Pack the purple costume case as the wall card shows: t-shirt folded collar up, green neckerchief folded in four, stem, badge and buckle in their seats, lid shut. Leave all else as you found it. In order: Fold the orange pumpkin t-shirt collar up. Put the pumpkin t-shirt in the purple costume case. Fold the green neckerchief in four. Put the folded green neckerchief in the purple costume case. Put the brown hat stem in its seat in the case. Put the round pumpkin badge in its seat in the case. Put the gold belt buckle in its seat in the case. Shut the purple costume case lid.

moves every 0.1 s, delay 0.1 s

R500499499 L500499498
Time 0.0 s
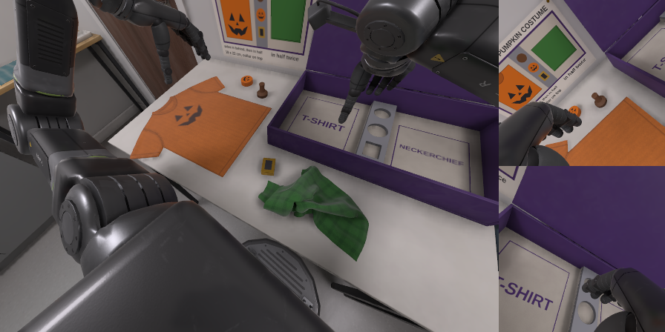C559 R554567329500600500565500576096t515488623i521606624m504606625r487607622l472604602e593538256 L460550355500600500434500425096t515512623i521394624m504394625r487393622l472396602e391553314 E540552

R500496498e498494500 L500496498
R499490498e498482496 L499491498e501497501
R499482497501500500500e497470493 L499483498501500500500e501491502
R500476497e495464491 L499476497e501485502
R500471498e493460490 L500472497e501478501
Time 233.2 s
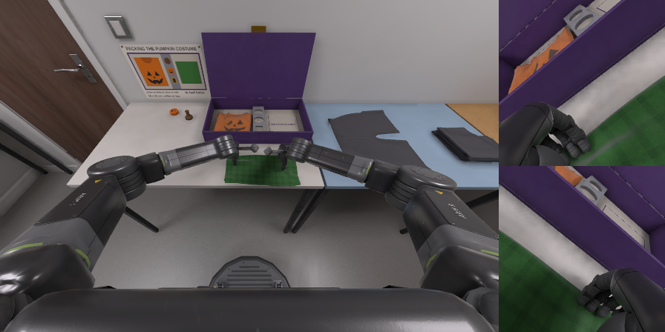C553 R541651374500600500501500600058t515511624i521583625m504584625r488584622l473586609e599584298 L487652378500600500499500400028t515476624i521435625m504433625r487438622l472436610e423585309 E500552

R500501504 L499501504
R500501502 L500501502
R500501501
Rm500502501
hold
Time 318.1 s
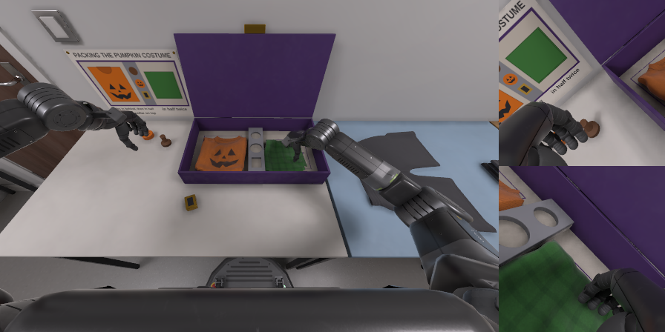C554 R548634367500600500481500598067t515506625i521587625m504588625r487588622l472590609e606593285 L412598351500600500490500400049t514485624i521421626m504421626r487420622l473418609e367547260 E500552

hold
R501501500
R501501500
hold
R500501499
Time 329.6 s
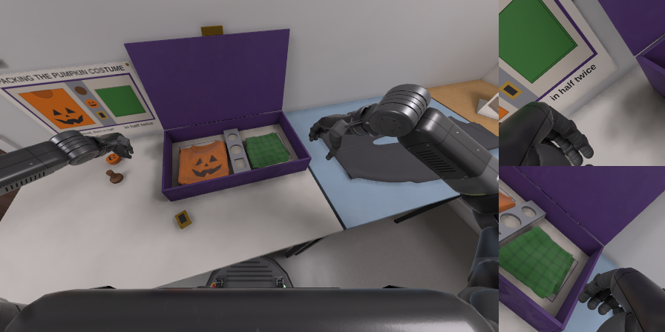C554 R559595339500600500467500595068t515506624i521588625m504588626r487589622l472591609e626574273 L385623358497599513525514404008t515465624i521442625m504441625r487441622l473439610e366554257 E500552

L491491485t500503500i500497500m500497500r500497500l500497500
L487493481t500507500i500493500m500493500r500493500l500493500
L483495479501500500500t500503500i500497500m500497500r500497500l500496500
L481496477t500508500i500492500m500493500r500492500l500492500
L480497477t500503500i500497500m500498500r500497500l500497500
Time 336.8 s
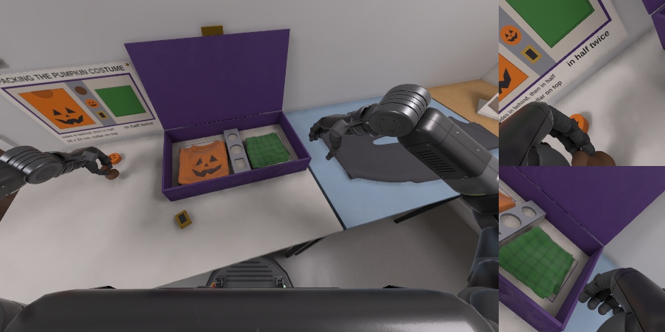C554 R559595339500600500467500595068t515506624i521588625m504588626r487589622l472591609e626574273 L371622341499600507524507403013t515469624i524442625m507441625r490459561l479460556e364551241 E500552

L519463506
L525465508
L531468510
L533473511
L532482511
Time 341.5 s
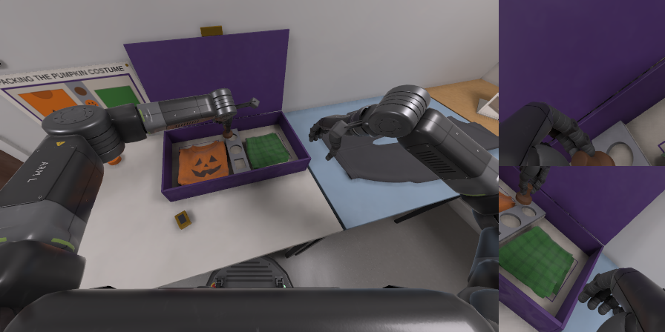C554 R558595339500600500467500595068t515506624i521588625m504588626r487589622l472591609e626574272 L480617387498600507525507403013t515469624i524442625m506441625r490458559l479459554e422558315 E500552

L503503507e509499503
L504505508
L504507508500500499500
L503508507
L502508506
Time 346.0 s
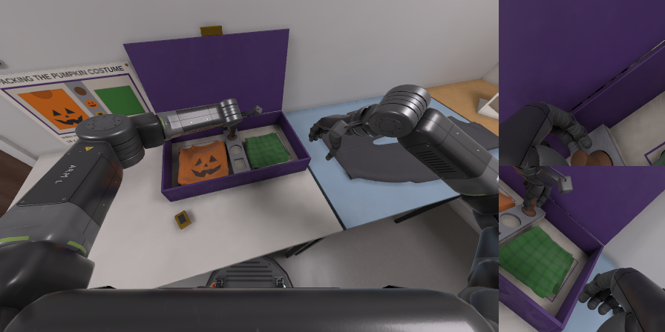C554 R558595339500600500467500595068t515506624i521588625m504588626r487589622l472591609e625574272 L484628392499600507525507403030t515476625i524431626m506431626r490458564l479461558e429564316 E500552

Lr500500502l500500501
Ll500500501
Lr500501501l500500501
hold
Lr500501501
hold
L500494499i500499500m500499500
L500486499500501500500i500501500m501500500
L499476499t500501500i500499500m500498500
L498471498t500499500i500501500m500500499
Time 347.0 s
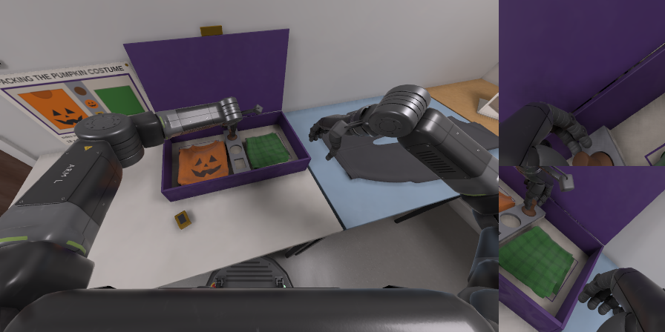C554 R558595339500600500467500595068t515506624i521588625m504588626r487589622l472591609e625574272 L484624392499600507524507403030t515476625i524431626m506431626r490459566l479461559e428562316 E500552

L495468493499502500500t500504500i500496500m500497500
L488466486499505500500t500500499i500499500m501500500
L478468479498507500500t500505500i500495500m500495500e465481491
L470472474498507500500t500501500i500499500m500499500e458481486
L465479474498507499500t500505500i500495500m500495500
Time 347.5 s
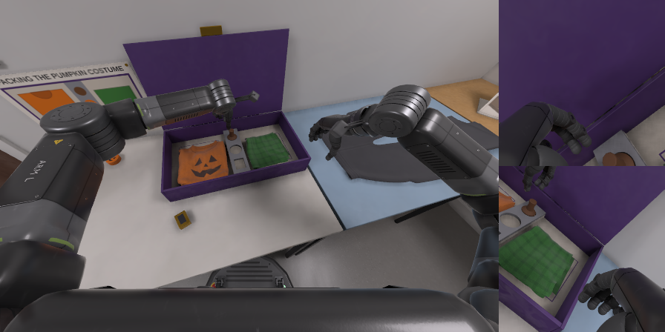C554 R558595339500600500467500595068t515506624i521588625m504588626r487589622l472591609e625574272 L478609386499600505517506402036t515479624i524427626m507427625r490459566l479461559e415554313 E500552

L462486478498507499500t500501500i500499500m500499500
L462493484498507500500t500505500i500495500m500495500
L462497487499506500500t500501500i500500499m499500500
L461499489499506500500t500505500i500496500m500496500
L460500489499506500500t500501500i500501500m500501500e469497476
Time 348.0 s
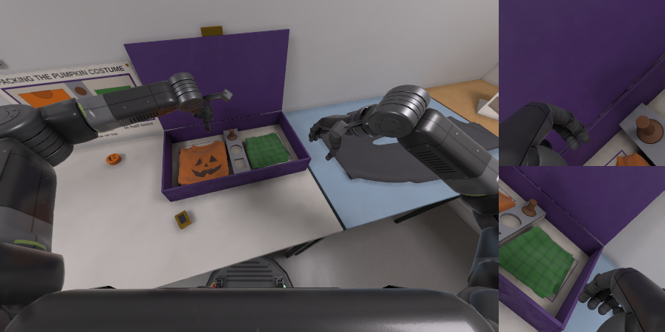C554 R558596339500600500467500595068t515506624i521588625m504588626r487589622l472591609e626574272 L460605378500600504506504400044t515483624i524424625m506423625r490459566l479461559e397552303 E500552

L459500489499506500500t500505500i500495500m500496500e471496475
L458500489500505500500t501500500i500499500m500499500e471497473
L457500490500505500500t500504500i500495500m500495500
L457500490499505500500t500500499i500500501m500499500
L456499490499506500500t500504500i500496500m500496500
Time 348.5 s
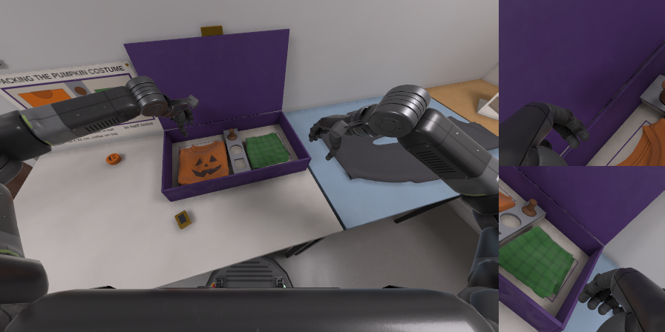C554 R558595339500600500467500595068t515506624i521588625m504588626r487589622l472591609e626574272 L440605373500600503497503400053t515487624i524419625m506419625r490459566l479461559e383551290 E500552

L455501489499506500500t500501500i500500499m500500499
L455501489500505500500t500504501i500496500m500496500
L456501489500505500500t500501500i500499500m500499500
L455501490500505500500t500504500i500496500m500496500
L456501490499506500500t500501500i500499500m500499500e487498474
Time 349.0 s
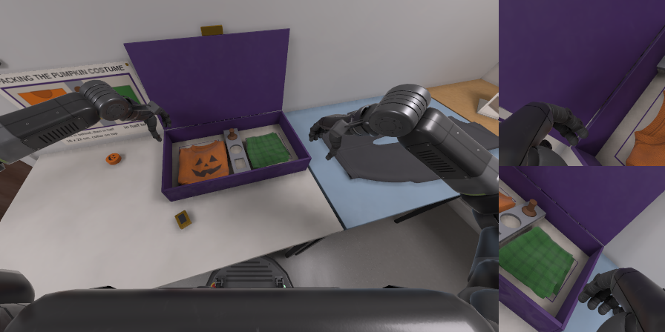C554 R558595339500600500467500595068t515506624i521588625m504588626r487589622l472591609e626574272 L419606369500600502487502401059t515490625i524416625m506416625r490459566l479461559e373552276 E500552

L456502490499506500500t500504500i500496500m500496500e490497479
L456502491499505500500t500501500i500499500m500499500
L457503491500505500500t500504500i500497500m500497500
L458502492500506500500t500501500i500499500m500499500
L459502492500506500500t500503500i500497500m500497500
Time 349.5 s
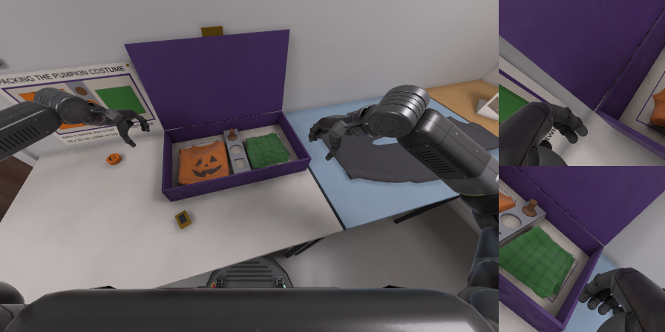C554 R558596339500600500467500595068t515506624i521588625m504588626r487589622l472591609e626574272 L397608365500600501478501402067t515494625i524412625m506412625r490459566l479461559e369552266 E500552

L460502493500505500500
L462505494500504501500
L462509495500504501500
L463514497500504500500
L462518499500504500500
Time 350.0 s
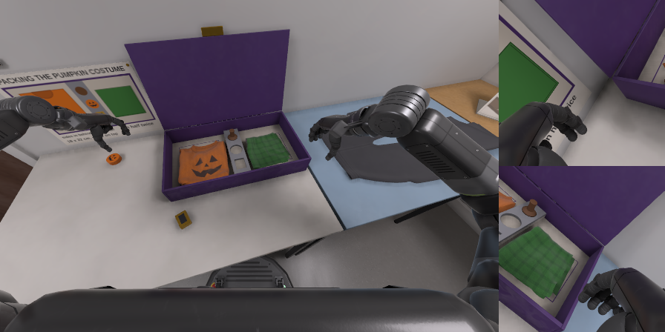C554 R558595339500600500467500595068t515506624i521588625m504588626r487589622l472591609e626574273 L377611363500600500470500405071t515496625i524410625m506410625r490459566l479461559e368554264 E500552

L464521501500504500500
L467520502500503501500
L473518502500503501500e506507516
L479514501
L487508500
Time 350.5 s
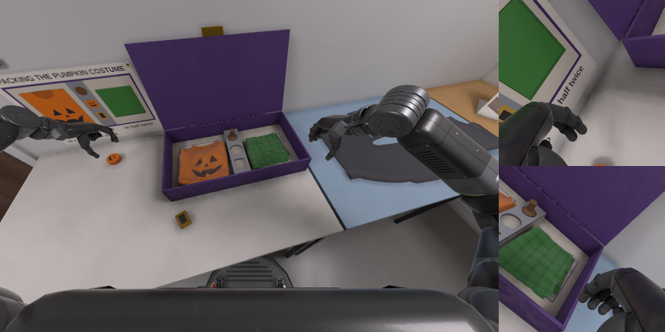C554 R559595339500600500467500595068t515506624i521588625m504588626r487589622l472591609e626574273 L361621363501600500465500406071t515496625i524410625m506410625r490459566l479461559e371557270 E500552

hold
hold
hold
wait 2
L501498500
L502498500
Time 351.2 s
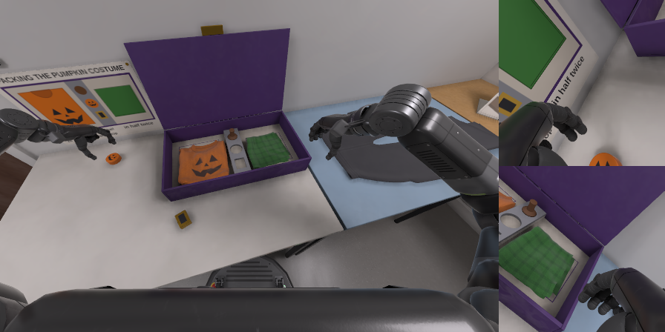C554 R558595339500600500467500595068t515506624i521588625m504588626r487589622l472591609e626574273 L359622364500600500465500406071t515496625i524410625m506410625r490459566l479461559e371558270 E500552

hold
hold
hold
L500502500
L499505500
L499509501
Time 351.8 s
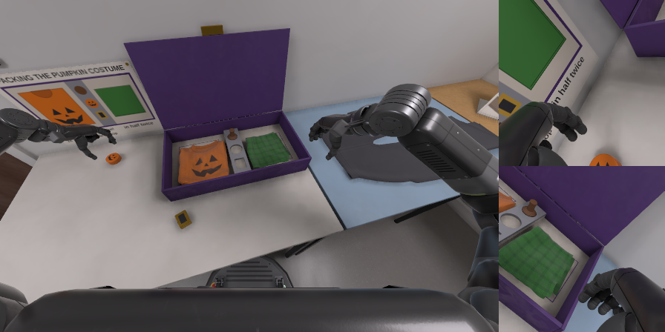C554 R558595339500600500467500595068t515506624i521588625m504588626r487589622l472591609e626574273 L359623364500600500465500406071t515496625i524410625m506410625r490459566l479461559e372558271 E500552

L499511501
L499513501
L498515501
L499515501
L500516501
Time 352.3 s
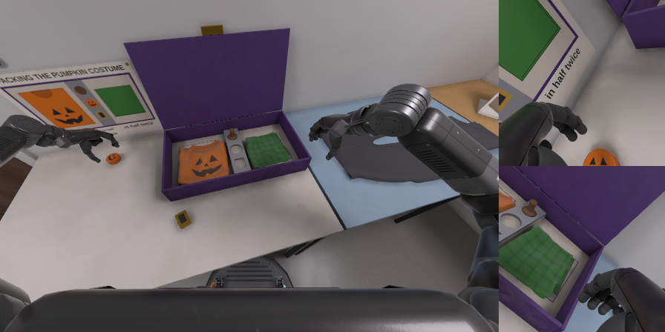C554 R558595339500600500467500595068t515506624i521588625m504588626r487589622l472591609e626574273 L358630365500600500465500406071t515496625i524410625m506410625r490459566l479461559e374562274 E500552

L500514501t500496500i500502500m500502500r500500499
L500513500t500499500r500501500
L500510500t500497500m500502500r500501500
L501507499t500501500r500500501
L501503500
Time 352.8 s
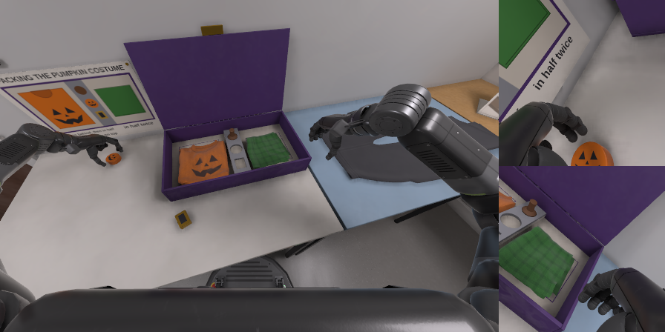C554 R558595339500600500467500595068t515506624i521588625m504588626r487589622l472591609e626574272 L357637365500600500465500406067t515494625i524412625m506412625r490460566l479461559e376566276 E500552

Lt500501500
L501499499
hold
hold
Lt500496500i500505500m500505500
hold
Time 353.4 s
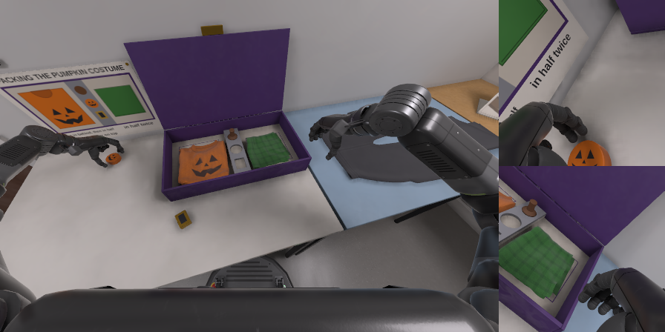C554 R558595339500600500467500595068t515506624i521588625m504588626r487589622l472591609e626574272 L358637365500600500465500406066t515494625i524413625m506413625r490460566l479461559e376566276 E500552

Lt500496500i500505500m500505500
Lt500496500i500505500m500505500
Lt500496500i500505500m500505500
Lt500496500i500505500m500505500
Lt500496500i500505500m500505500
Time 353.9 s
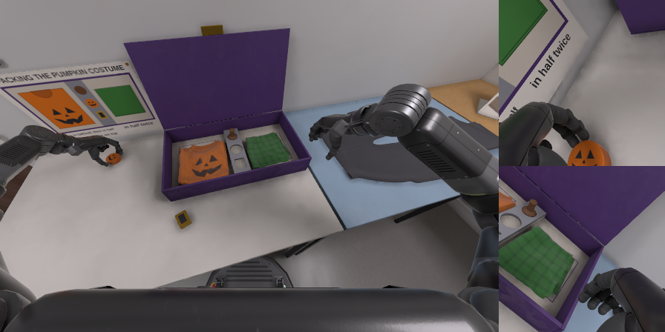C554 R558595339500600500467500595068t515506624i521588625m504588626r487589622l472591609e626574273 L358637365500600500465500406051t515488625i524422625m506422625r490460566l479461559e376566276 E500552

Lt500496500i500505500m500505500
Lt500496500i500505500m500505500
Lt500499500i500501500m500501500
Lt500495499i500502499m500501499r500500499
Lt500491499i499503499m500503499r500500497l501499498
hold
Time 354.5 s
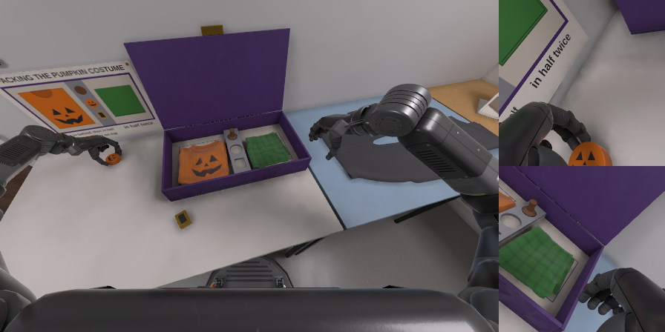C554 R558595339500600500467500595068t515506624i521588625m504588626r487589622l472591609e626574273 L358637365500600500465500406046t515486624i524425625m506425625r490460566l479461559e376566276 E500552

Li499504500m500504499r500500497l501500497
Lt501492499r500500497l500500498
Lr500500497l500500498
Lr500500497l500500498
L501497499
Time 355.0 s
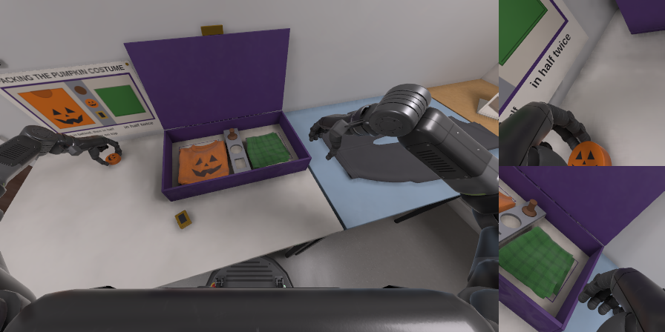C554 R558595339500600500467500595068t515506624i521588625m504588626r487589622l472591609e626574273 L358637365500600500465500406045t515485624i524425626m506425625r490460561l479460555e376566276 E500552

L501492499r500499498l500499498
L501484499
L502477499
L503472499i500504499r500499499l500499499
L508469498500498500500e492481488
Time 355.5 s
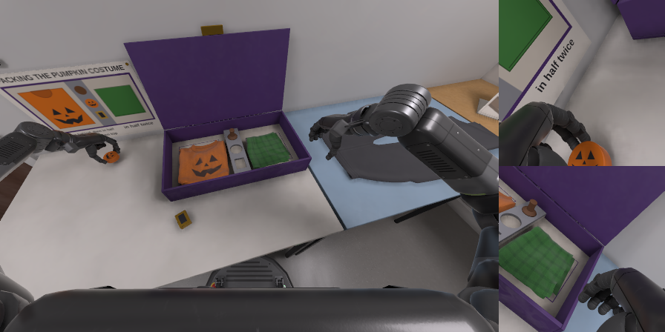C554 R558595339500600500467501595068t515506624i521588625m504588626r487589622l472591609e626574272 L358632365500600500465500406045t515485624i524425626m506425625r490459559l479459553e374562274 E500552

L513467498500495500500
L521466497500494500500
L526467497500494500500
L531469498500495500500
L534472498500495500500
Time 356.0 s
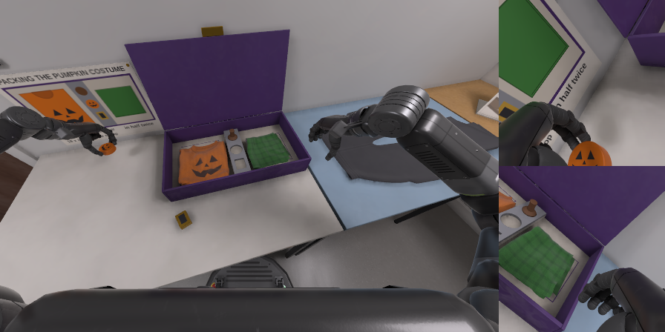C554 R558596339500600500467501595068t515506624i521588625m504588626r487589622l472591609e626575273 L366617364500600500472500404045t515485624i524425625m506425625r490458558l478459552e369554266 E500552

L537477498499494500500
L537483498499494499500
L535490499500493499500
L534495499500492500500
L534497499500491500500
